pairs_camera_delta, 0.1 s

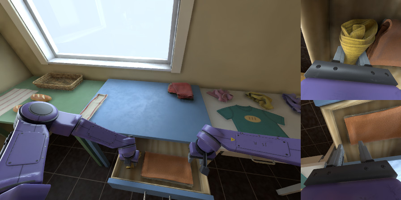R 218 291 541, 0 75 66, -99 -9 10, 42. L -108 367 653, 0 75 66, 99 9 -10, 31. Base. Head 9 41. Camera 1451, 0 -75 -66

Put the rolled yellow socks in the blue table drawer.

R: position x=+0 y=+0 z=+0 | L: position x=+0 y=+8 z=+7 grip=-1 | base forward=+0 left=+0 turn_left=+0.0
